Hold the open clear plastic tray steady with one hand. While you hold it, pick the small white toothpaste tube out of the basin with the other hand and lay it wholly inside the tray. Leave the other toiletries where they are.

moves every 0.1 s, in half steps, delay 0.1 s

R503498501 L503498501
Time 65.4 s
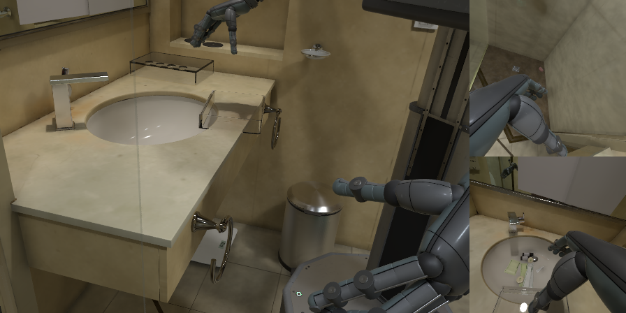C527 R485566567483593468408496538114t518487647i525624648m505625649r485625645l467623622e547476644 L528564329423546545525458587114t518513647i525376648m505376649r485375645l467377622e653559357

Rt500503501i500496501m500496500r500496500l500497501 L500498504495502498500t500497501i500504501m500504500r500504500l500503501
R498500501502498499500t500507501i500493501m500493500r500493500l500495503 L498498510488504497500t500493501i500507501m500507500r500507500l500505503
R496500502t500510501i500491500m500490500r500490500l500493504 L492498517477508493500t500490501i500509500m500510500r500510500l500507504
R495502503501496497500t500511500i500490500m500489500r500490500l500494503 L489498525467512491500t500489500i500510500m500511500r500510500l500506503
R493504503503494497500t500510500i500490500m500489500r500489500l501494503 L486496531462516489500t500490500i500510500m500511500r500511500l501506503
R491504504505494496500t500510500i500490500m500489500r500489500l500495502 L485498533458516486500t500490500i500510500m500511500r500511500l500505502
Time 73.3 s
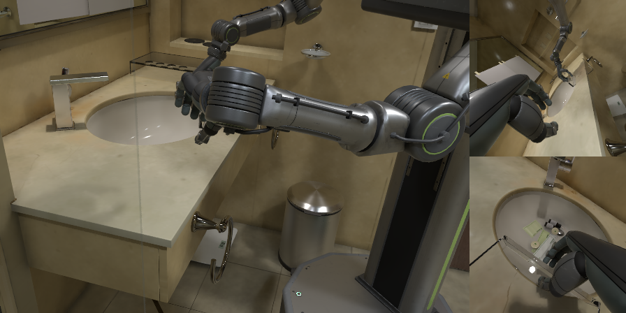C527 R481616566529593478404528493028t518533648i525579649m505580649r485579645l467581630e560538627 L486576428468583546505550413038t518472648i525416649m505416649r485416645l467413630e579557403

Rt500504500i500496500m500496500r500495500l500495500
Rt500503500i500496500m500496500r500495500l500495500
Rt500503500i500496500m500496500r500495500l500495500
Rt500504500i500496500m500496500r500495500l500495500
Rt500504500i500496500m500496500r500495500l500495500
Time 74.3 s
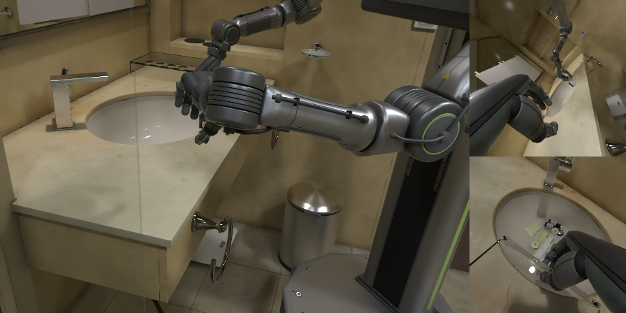C527 R481616566529593478404528493010t518543648i525573649m505568650r485564645l467565630e560538627 L486576428468583546505550413038t518472648i525416649m505416649r485416645l467413630e579557403

Rt503525489i499486495m500494496
R502496499t504533484i499483493m500491495r500498499
R502484499t503531486r501495498
R502472499t503531486i499483494m501490496l500499500
R502456499r501495498
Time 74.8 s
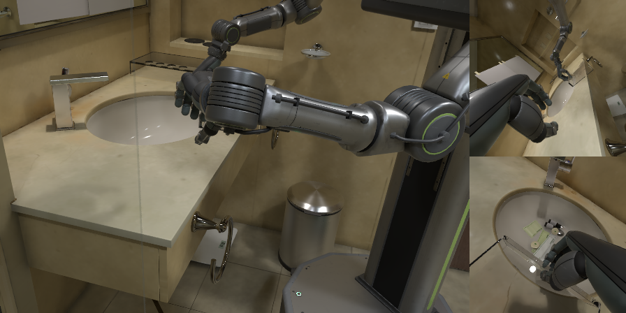C527 R481615566528593478404528493006t518546647i525570649m504568649r485565644l467568630e561538627 L486576428468583546505550413038t518472648i525416649m505416649r485416645l467413630e579557403

R502452499r500496498
R502458499l500499500
L504498498
hold
hold
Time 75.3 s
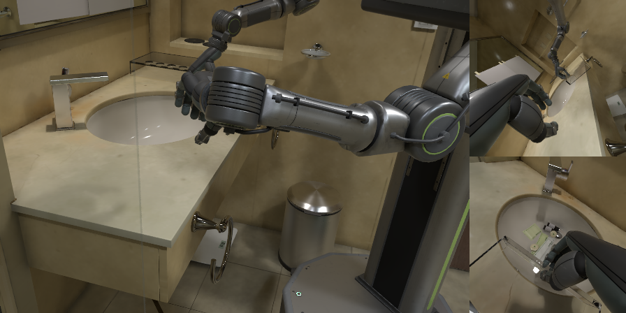C527 R481609566528594478404527493006t518545647i524570649m505568649r485564644l467566630e558531631 L486576428468583546505550413038t518472648i525416649m505416649r485416645l467413630e579557402

hold
R498492481499498498500 L503500501
R492488459499496498500 L503502501
R484484431499492498500 L501504502
R476480410501490497500 L500504500
R472480392500486496500 L499506503
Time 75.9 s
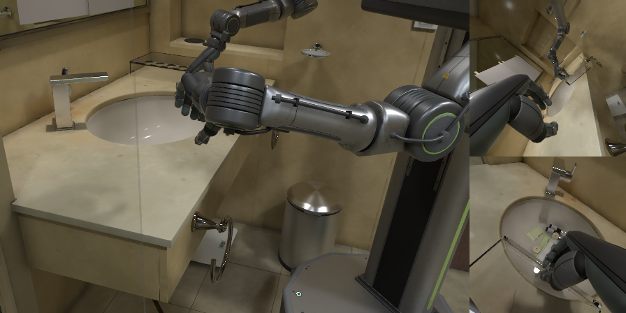C527 R480608561528593479404527491006t518545647i524570649m505568649r485564644l467566630e556535628 L486576429468583546505550413038t518472648i525416649m505416649r485416645l467413630e579557403

R469480380500486496500 L499506503
R468480374499486498500 L500508504
R468482372499486498500 L500510504
R468482372499486498500 L500510504
R468484372499486498500 L500512504
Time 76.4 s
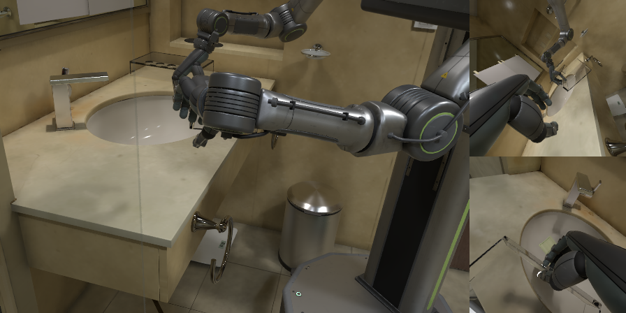C527 R473605537531593481406528482006t518545647i524570649m505568649r485564644l467566630e546553609 L485578429468583546504550413038t518472648i525416649m505416649r485416645l467413630e578557403

R468486372499486498500 L498512505
R468488372499486498500 L498512505
R468488372499486498500i500483493r501497499 L498512505
R468490372499486498500 L498512505
R468490372499486498500 L498512505
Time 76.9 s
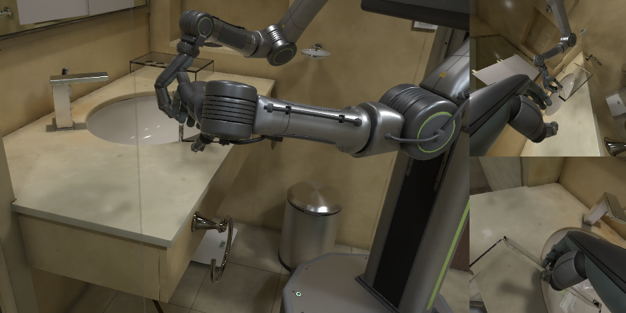C527 R465603511533593484408528473006t518545647i524570649m505568649r485564644l467566630e536566581 L484581430468583546504550413038t518472648i525416649m505416649r485416645l467413630e578557404

R468490372499486498500 L501512506
R468490372502486499500 L501512506
R468492372500486500500 L501510506
R469492371500486500500 L500508504
R468494374499486498500 L502508504
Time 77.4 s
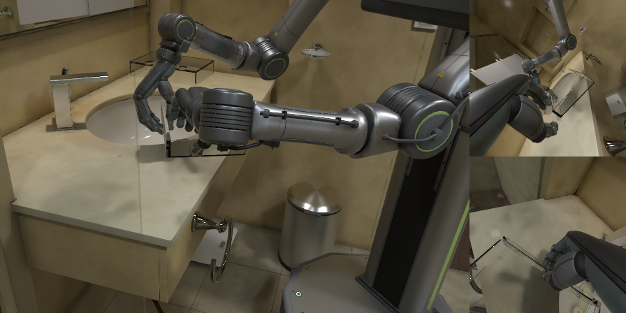C527 R458602485535593488412529463006t518545647i525569649m505568649r485565644l467566630e526570552 L483584432468583546504550413038t518472648i525416649m505416649r485416645l467413630e577557405

R471492379499486498500 L502506504
R472494387500488500500 L502506504
R478494404500490500500 L502504504
R482494427500492500500 L502504504
R491494456
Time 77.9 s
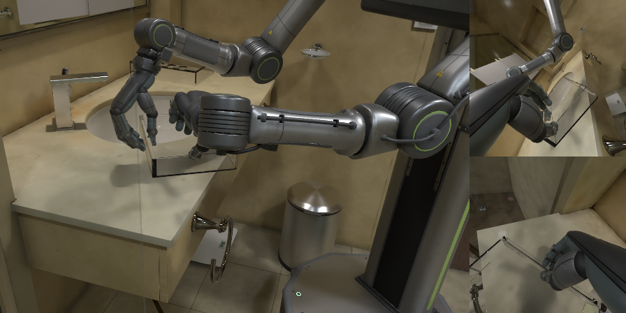C527 R451602460537593491416529455006t518545647i525569649m505568649r485565644l467566630e519565529 L483586432468583546505550413038t518472648i525416649m505416649r485416645l467413630e577557406

hold
R502494495
hold
hold
hold
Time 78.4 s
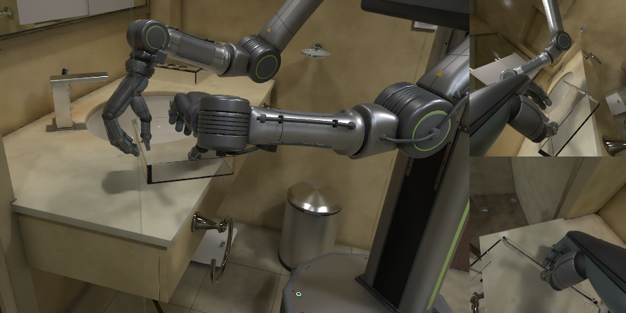C527 R450602455537593492417529453006t518545647i525569649m505568649r485565644l467566630e517563524 L482587433468583546504550413038t518472648i525416649m505416649r485416645l467413630e577557406

R502496499502500499500 L504514500t500498500i500502500m500503500r500503500l500503500
L506530499t500496500i500501500m500501500
L506548499t501486497i500506499m500504499r500502500
L506554499t500499500i500501500m500501500
L505552497t500495499i500503499m500503499
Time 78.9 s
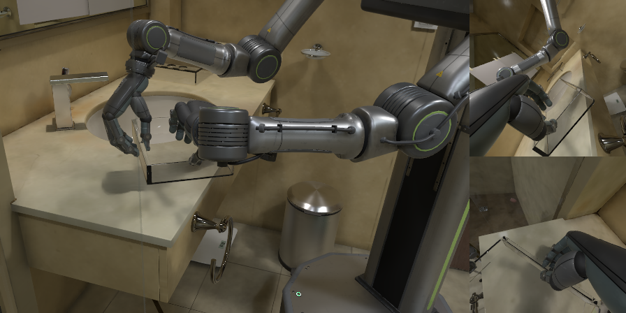C527 R450602455536593492416529453006t518545647i525569649m505568649r485565644l467566630e517563524 L483592433468583546504550414026t518464646i525420648m505419649r485418645l467416630e577557406

L505544497t499507502i500499501m500499501
L505534497
L504528500
hold
hold
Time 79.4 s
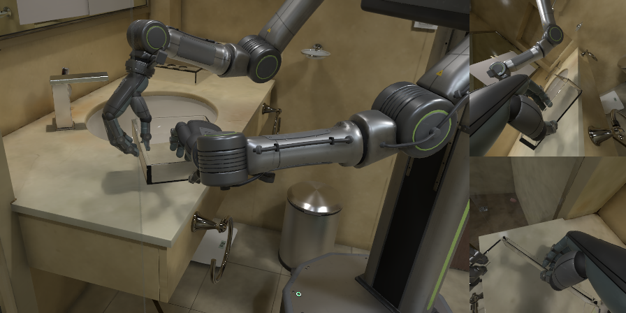C527 R450602455536593492416529453006t518545647i525569649m505568649r485565644l467566630e517563524 L483601432468583546504550414033t517469648i525419649m505419649r485418645l467416630e577556405

L504500500
L504498500t500497500i500502500m500503500r500502500l500502500
Lt500494500i500506500m500506500r500505500l500505500
Ll500505500
Lt500495500i500506500m500506500r500505500l500505500
Lt500495500i500506500m500506500r500505500l500505500
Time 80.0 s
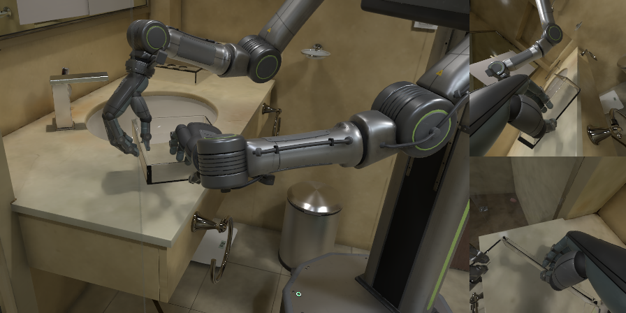C527 R450602455536593492416529453006t518545647i525569649m505568649r485565644l467566630e517563524 L483602433468583546505550413022t518464648i525425649m505424650r485423645l467421630e576556406

Lt500495500i500506500m500506500r500505500l500505500
Lt500495500i500506500m500506500r500505500l500505500
Lt500495500i500506500m500506500r500505500l501505500
Lt500495500i500501500m500506500r500505500l501505500
Lt500500499m500506499r500505500l500505500
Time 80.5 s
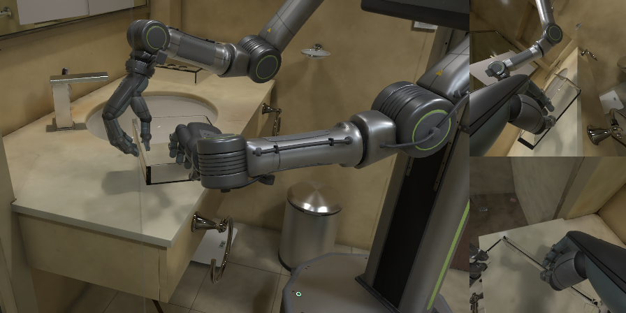C527 R450602455536593492416529453006t519545647i525569649m505568649r485565644l467566630e517563524 L483602433468583546505550413008t518458649i525432650m505434650r485431645l467428630e576556406

Lt501492498i500507498m500502499r500507500l500507500
Lt502480492i499515495m500503497r500507500l500507500
Rt502531486m501490495r500497499 Lt504468487i499519493m500506496
Lt504466485i499519492m500507496
Lr501506497
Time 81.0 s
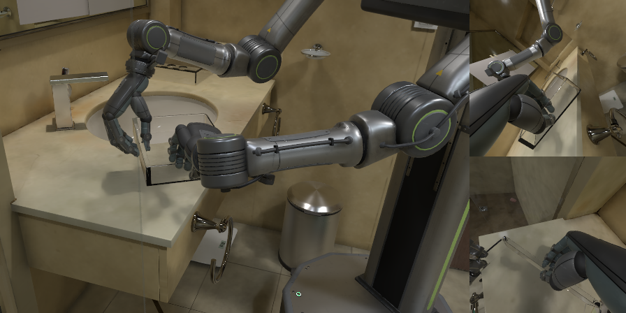C527 R450602455536593492416529453005t519545647i525569649m505568649r485564644l467566630e517563524 L483602432468583545505549413001t518455648i525435649m505437648r485438645l467438630e576556406

Li498519492m501507496l500501500
hold
Lt502468485m501507497
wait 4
L504492500
hold
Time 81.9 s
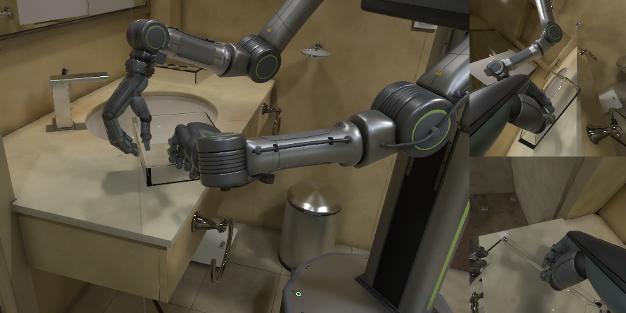C527 R450602455537593492416529453005t519545647i525569649m506568649r485564644l467566630e517563524 L483602433468583545505549413000t519454647i525435649m505438648r485439645l467439630e576556406

hold
hold
R504498500498500501500t500524490i499488495m500493497r500498500
Rt500508498i500496499m500497499r500499500
Rt500499500i500501500m500501500r500501500
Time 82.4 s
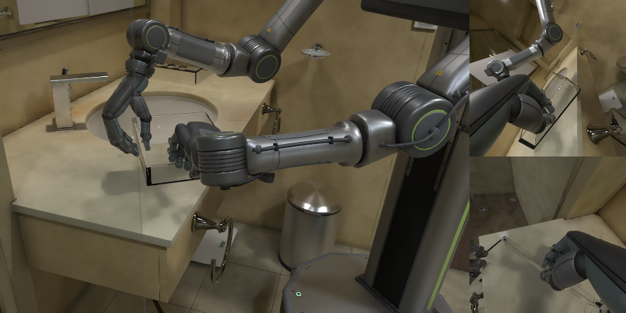C527 R450602455536593492416529453006t519545647i525569649m505568649r485564644l467566630e517563524 L483602433468583545505549413000t519454647i525435649m505438648r485439645l467439630e576556406

R502496499l500501500
Ri500501500m500501500r500501500l500502500
Rt500500499i500501500m500501500r500502500
Rt500498500i500503500m500503500r500504500l500504500
Rt500492500i500507500m500507500r500509500l500508500
